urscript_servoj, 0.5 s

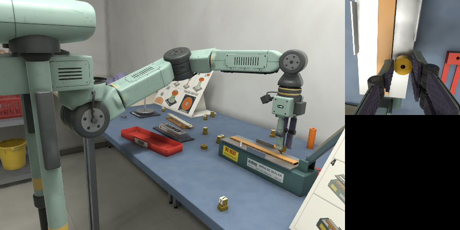R joints -7 113 95 74 66 92 -163, 729 -317 957, 0 -1 -100, 99 10 0, 24. Torso joints 618. Base. Camera 17 -745 1246, 55 79 -27, 82 -56 2
servoj([-0.1150, 1.9786, 1.6540, 1.2957, 1.1526, 1.5999, -2.8420])
rq_move(203)
set_torso([0.618])
set_base([0.000, 0.000, 0.0000])

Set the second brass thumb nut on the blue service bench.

servoj([-0.1121, 1.9990, 1.6396, 1.2804, 1.1429, 1.6265, -2.8116])
rq_move(220)
set_base([0.000, 0.000, 0.0001])
